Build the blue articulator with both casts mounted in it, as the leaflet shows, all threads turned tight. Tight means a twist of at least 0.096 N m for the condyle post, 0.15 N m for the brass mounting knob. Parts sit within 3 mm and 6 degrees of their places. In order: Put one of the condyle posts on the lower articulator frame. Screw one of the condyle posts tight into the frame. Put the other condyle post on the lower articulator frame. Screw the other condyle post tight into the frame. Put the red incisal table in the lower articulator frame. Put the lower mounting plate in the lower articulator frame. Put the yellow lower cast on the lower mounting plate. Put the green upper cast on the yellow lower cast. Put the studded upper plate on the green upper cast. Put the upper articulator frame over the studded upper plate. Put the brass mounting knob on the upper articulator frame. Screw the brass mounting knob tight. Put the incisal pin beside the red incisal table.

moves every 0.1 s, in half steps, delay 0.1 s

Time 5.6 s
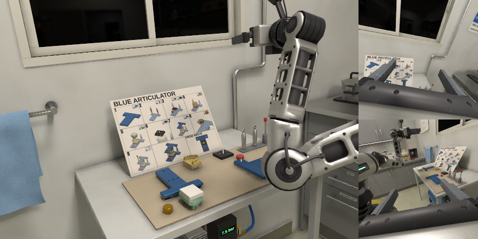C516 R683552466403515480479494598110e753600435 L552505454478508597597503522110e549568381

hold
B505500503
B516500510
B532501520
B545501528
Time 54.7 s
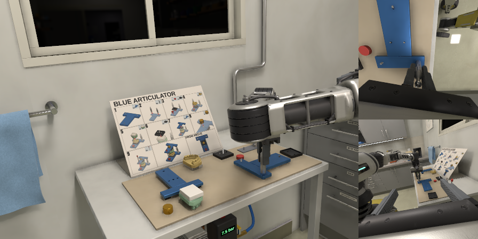C516 R657552503408515464463494593110e731600485 L563604461500600500503500400017e534546395

L497502499500616500500
L497502499500614500500
L497502499500604500500
L497502499500594500500
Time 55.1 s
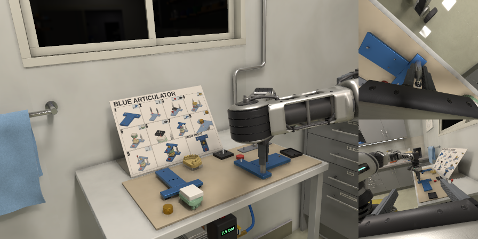C516 R657552503408515464463494593110e731600485 L562604461500600500429500430017e534546394

L497502499500584500500
L498502501500576500500e498492501
L498502501500566500500
L498502501500556500500
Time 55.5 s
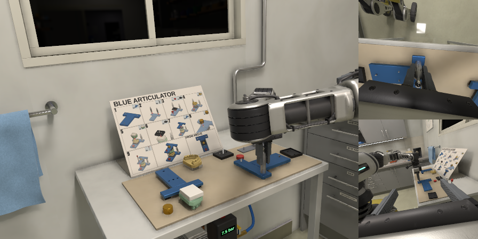C516 R657552503408515464463494593110e731601485 L562604461500600500402500478017e534545394

L499502498500534500500
hold
hold
hold
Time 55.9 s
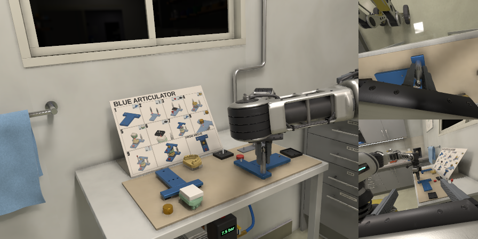C516 R657552503408515464463494593110e731600485 L562604461500600500400500492017e534545394

hold
L500502500500502500511
hold
hold
hold
L500498500
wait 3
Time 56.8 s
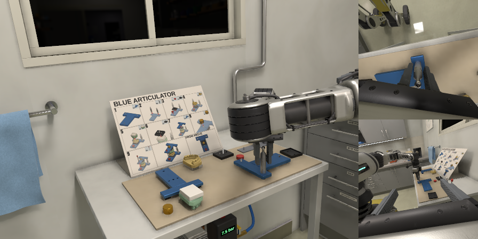C516 R657552503408515464463494593110e731600485 L562604461500600500400500493028e534545394

L500480500
L500458500
L500440500
L499434503500498500515
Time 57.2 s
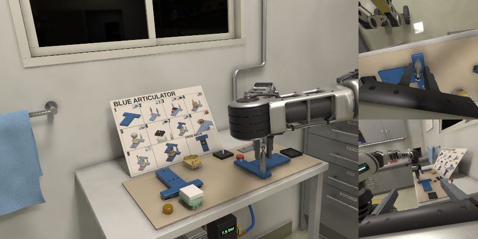C516 R657552503408515464463494593110e731600485 L562596461500600501400500493028e534544394

L501442511500486500500
L504456523499472498500
L505472538497456499500
L506484547498444501500
